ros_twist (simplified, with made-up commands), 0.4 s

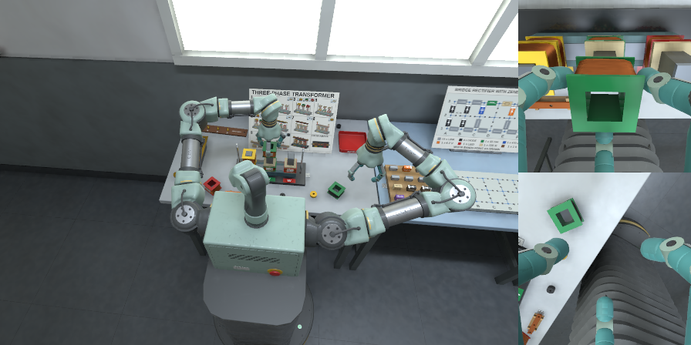R 333 -362 250, 0 0 -100, -100 -1 0, 72, tips 0 -44 147, 38 22 146, -38 22 147. L 486 4 187, 1 0 -100, 49 -87 0, 59, tips 0 40 147, 34 -19 147, -29 -17 146. Base. Camera -364 -79 1175, 58 9 -81, 11 -99 -3

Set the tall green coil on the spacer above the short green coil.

right_twist: {linear: {x: 0.000, y: 0.000, z: 0.000}, angular: {x: 0.00, y: 0.00, z: 0.00}}
right_gripper: {position: 0.073}
right_thumb: {thumb_x: 0.000, thumb_y: 0.000, thumb_z: 0.000}
right_index: {index_x: 0.000, index_y: 0.000, index_z: 0.000}
right_middle: {middle_x: 0.000, middle_y: 0.000, middle_z: 0.000}
left_twist: {linear: {x: -0.003, y: 0.000, z: -0.048}, angular: {x: 0.01, y: -0.02, z: 0.03}}
left_gripper: {position: 0.044}
left_thumb: {thumb_x: 0.000, thumb_y: 0.000, thumb_z: 0.000}
left_index: {index_x: 0.000, index_y: 0.000, index_z: 0.000}
left_middle: {middle_x: -0.003, middle_y: -0.002, middle_z: 0.000}
cmd_vel: {linear: {x: 0.000, y: 0.000}, angular: {z: 0.000}}
